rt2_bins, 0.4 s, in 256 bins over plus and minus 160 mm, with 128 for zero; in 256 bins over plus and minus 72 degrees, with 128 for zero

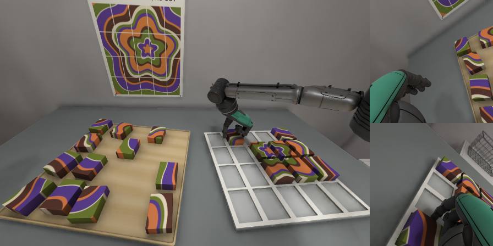R 573 -301 39, 0 0 -100, -7 -100 0, 41, tips 15 8 124, 15 84 125, 6 43 68, -10 40 60, -22 41 55. L 444 385 226, 0 0 -100, -100 -1 0, 96, tips 15 12 123, 21 -106 124, 4 -106 125, -13 -107 122, -28 -104 102. Base. Head -10 23. Camera 181 -16 387, 81 -16 -56, -17 -98 3

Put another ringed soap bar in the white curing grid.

0 128 128 151 128 128 128 150 128 129 128 128 128 128 128 129 130 128 128 129 128 127 131 128 128 128 128 128 128 0 128 128 128 128 128 128 128 128 128 128 128 128 128 128 128 128 128 128 128 128
